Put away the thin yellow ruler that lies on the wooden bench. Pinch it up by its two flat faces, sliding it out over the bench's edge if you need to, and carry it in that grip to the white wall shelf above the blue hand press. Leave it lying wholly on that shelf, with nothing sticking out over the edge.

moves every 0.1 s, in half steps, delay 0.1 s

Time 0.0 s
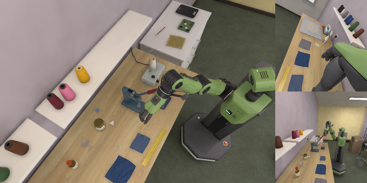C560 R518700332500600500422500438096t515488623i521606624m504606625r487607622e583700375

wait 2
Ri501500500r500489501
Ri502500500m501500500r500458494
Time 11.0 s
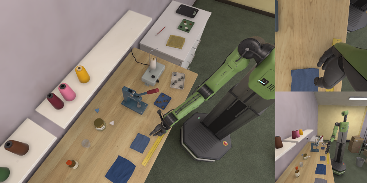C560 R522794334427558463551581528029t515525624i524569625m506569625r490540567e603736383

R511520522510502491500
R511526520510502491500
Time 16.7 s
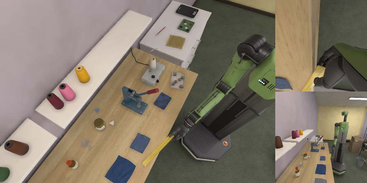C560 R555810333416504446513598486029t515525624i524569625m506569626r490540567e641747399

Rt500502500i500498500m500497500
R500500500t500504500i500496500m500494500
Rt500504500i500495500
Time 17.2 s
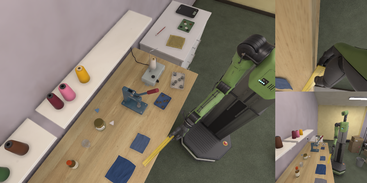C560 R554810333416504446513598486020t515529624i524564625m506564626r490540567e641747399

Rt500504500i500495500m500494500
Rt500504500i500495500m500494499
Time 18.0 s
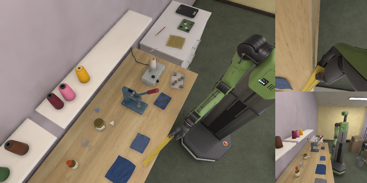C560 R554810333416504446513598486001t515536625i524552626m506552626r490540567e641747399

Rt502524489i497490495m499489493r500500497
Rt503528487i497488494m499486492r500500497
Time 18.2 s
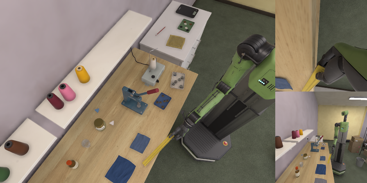C560 R554810333416504446513598486000t515538624i523552625m507552625r490540565e641747399

R500492500r500500497
R500482500i497488495r500500497
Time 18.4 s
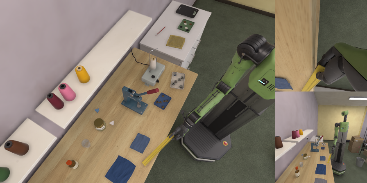C560 R554810333416504446513598486000t515539624i524551625m504551625r490540563e641747399

R500470500m502487493r500500497
R500464500498500501500r500500497
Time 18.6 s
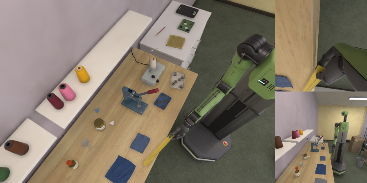C560 R554807333416504446513598487000t515539624i524552625m503550624r490540561e642747400

R500464500
R500468500i496487494r500501497
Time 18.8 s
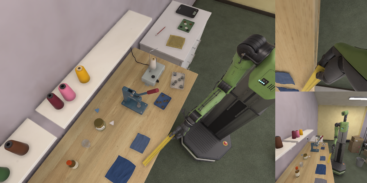C560 R554804333416503446513598486000t515539624i524552625m505551625r490540559e644747401

R500478500
hold
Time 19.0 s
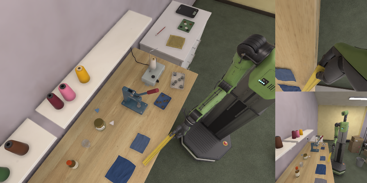C560 R554800333416503446513598486000t515539624i522552625m505550625r490541558e645747401

Rm500488493r500501499
hold
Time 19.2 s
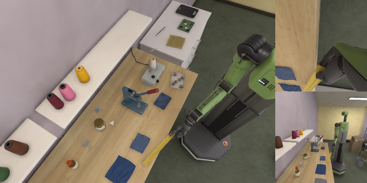C560 R554800333416503446513598486000t515539624i521552625m505550625r490541557e645747402

R500498500
R494480506498502501500t502527487r500501499
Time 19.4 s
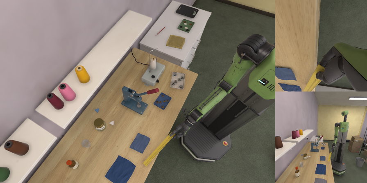C560 R554800333416503446513598486000t515539624i521552625m504550624r490542556e645747402

R487456513
R477432520498504501500
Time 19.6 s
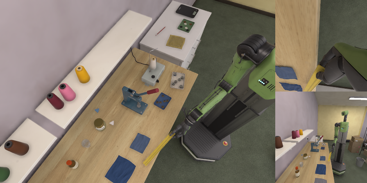C560 R553797333415503447513598485000t515539624i521552625m504550624r490543556e646747402

R473416526500506500500
R470404531500506500500
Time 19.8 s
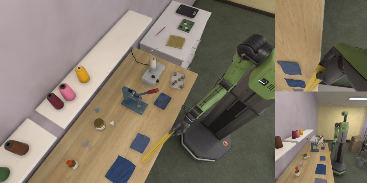C560 R551790336415503448512598485000t515539624i521552625m504550624r490543556e646747404

R471400533500508500500
R471398533500508500500
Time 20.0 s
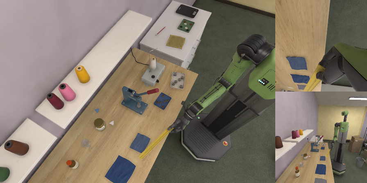C560 R548780339413503450512598485000t515539624i521552625m504550624r490543556e645746407

R472396530500508500500
R473396528498510501500
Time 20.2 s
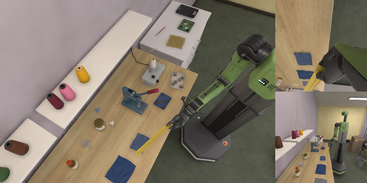C560 R546769342412504452512598485000t515539624i521552625m504550624r490543556e643746410

R475396527500510500500
R475396527501510502500
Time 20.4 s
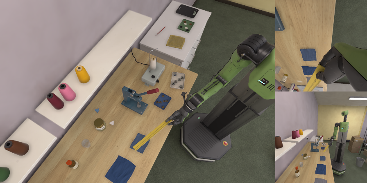C560 R543758345410504456512598484000t515539624i521552625m504550624r490543556e639746412

R476392525499510503500t501526487
R476394523499512503500
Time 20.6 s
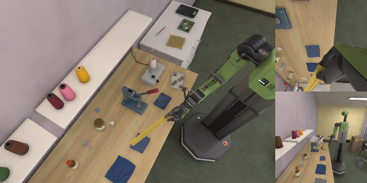C560 R541748348409503459511598484000t515539624i521552625m504550624r490543556e634746413

R477394520499512503500
R477394520499512504500
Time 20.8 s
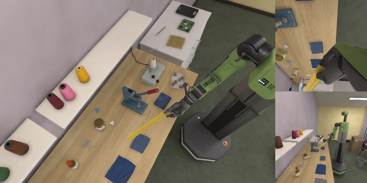C560 R538736350407503463510598483000t514539623i521552625m504550624r490543556e627745413

R478396522500514506500
R478396528498514507500
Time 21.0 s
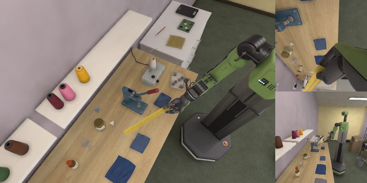C560 R536725352406501466507598483000t514539623i521552625m504550624r490543556e620744412

R480398534498518507500
R480400542498520507500
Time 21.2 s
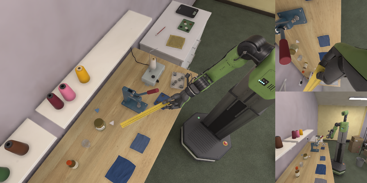C560 R534715356404499471504598482000t514539623i521552625m504550624r490543556e612742410

R481406550498524507500
R481420565497528505500
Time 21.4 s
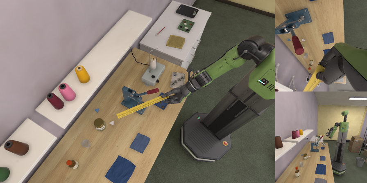C560 R532705360402497478501598481000t514539623i521552625m504550624r490543556e603738409

R482436580497532505500
R479456591500536506500t500526488
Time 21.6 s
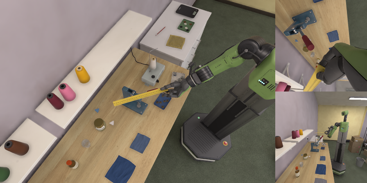C560 R530697368401495489497598480000t514539623i521552625m504550624r490543556e595734410

R475472597502538506500
R466486595508538504500
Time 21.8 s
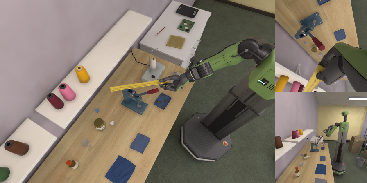C560 R528693378400493502492598481000t514539623i521552625m504550624r490543556e589729417

R453496589511536501500
R437506577515532495500
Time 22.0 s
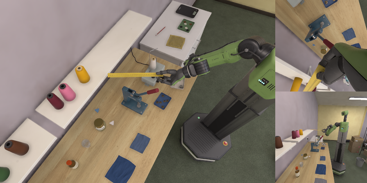C560 R524691388401491515489598485000t514539623i521552625m504550624r490543556e585724425

R421512568516528491500
R411516555515522489500
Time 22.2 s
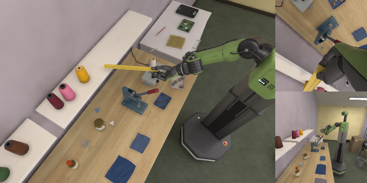C560 R517692396404493525490599492000t514539623i521552625m504550624r490543556e583719431

R402516542515516487500
R403516532512508486500
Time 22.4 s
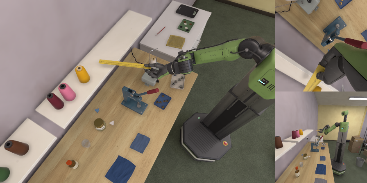C560 R508694402406495532494600498000t514539623i521552625m504550624r490543556e580716433

R411516523509502489500
R429512515504500494500
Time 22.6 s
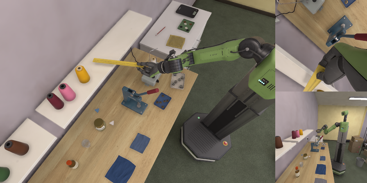C560 R498696406406499535499600502000t514539623i521552625m504550624r490543556e577713431

R446508509503498497500
R467504502
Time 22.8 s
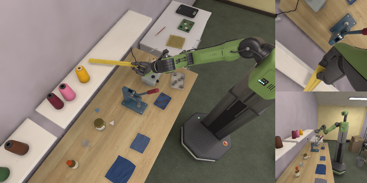C560 R491697407407500535501600503000t514539623i521552625m504550624r490543556e575712429

hold
hold
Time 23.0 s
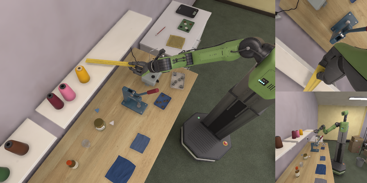C560 R488697408406500535501600504000t514539623i521552625m504550624r490543556e574711428

hold
R502500499t499526488
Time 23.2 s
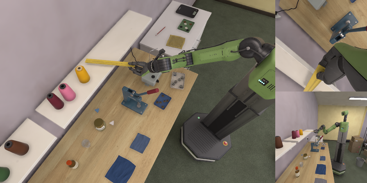C560 R488697408406500534501600504000t514539623i521552625m504550624r490543556e574711428

hold
R499502503
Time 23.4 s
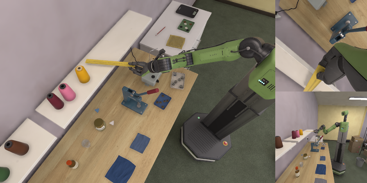C560 R488697408406500534501600504000t514539623i521552625m504550625r490543556e574711428

R495508510505498503500
R493514517509498501500
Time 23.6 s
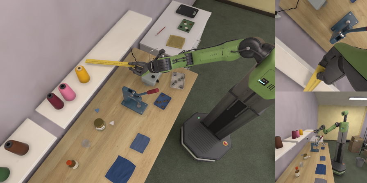C560 R488698408406500534501600504000t513539623i521552625m504550625r490543556e574711428

R492520521509496501500
R492526521509496501500
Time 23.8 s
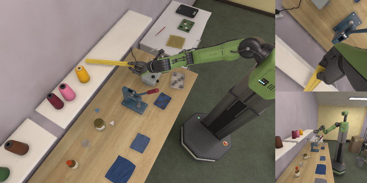C560 R487699410406498533501600507000t513539623i521552625m504550625r490543556e575711430

R493530517508496499500
R493528511
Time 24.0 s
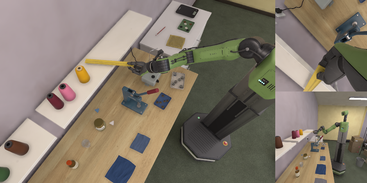C560 R486702412405497532500599511000t513539623i521552625m504550625r490543556e577712432

R495524504501498497500
R498518501501498497500
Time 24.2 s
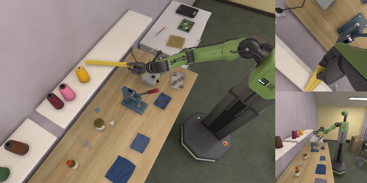C560 R485705413405497531501599512000t513539623i521552625m504550625r490543556e578712434

R500514500
R500508500
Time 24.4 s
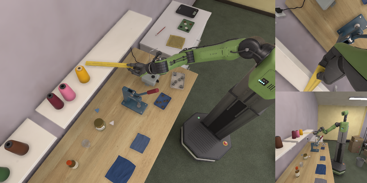C560 R485707413405497531501599513000t513539623i521552625m504550625r490543556e578713434

R500504500
hold
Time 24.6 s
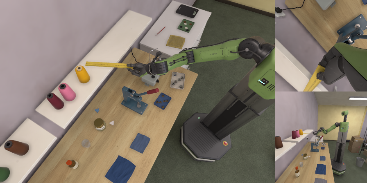C560 R485708413405497530501599513000t513539623i521552625m504550625r490543556e579713434

hold
Rt499522490i499488495m501489494
Rt499510497i500495498m501496498
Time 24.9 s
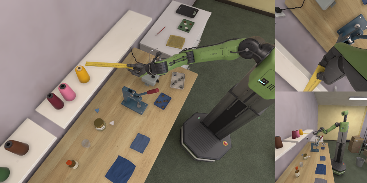C560 R485708413405498530501599513000t513539623i521552625m504550625r490543556e579713434

Rt500499500i500501500m500501500
Rt500498500i500502500m500502500
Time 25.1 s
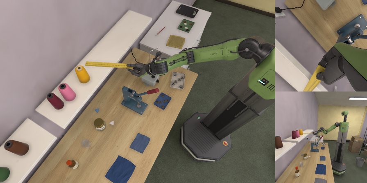C560 R485708413405498530501599513000t513538624i522552625m504551625r490543556e579713434

Rt500498500i500503500m499503500
Rt500497500i500504500m499504500
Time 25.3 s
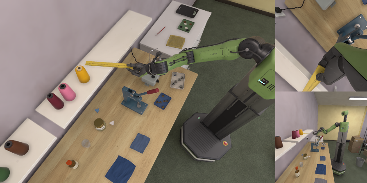C560 R485708413405498530501599513002t514536624i522554625m503552625r490543556e579713434

Rt500490500i500511500m500512500r500499504
Rt501490500i501513500m501514500r500499505
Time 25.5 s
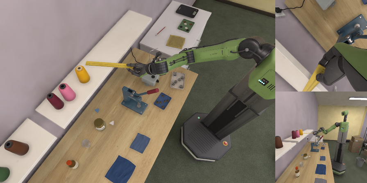C560 R485708413405497530501599513007t514534624i522556625m503555625r490543556e579713434

Rm502511500r500499505
Ri501505500m502506500r500499505
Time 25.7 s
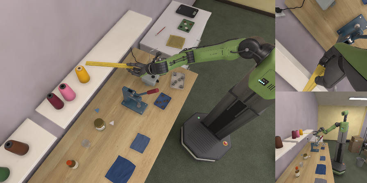C560 R485708413405497530501599513024t514527624i522566625m504565625r490542560e579713434

Ri501502500m502502500r500499505
Rr500499504
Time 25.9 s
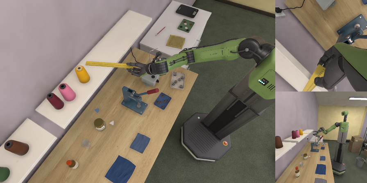C560 R485708413405497530501599513028t514525624i523568625m505569625r490541563e579713434

hold
hold
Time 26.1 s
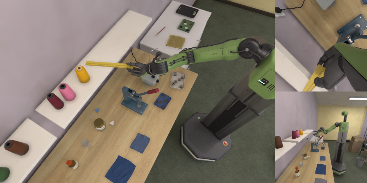C560 R485708413405497530501599513029t514525624i523569625m506569625r490540566e579713434

R502504487498500494500
R505506475495500491500
R508510466494500487500
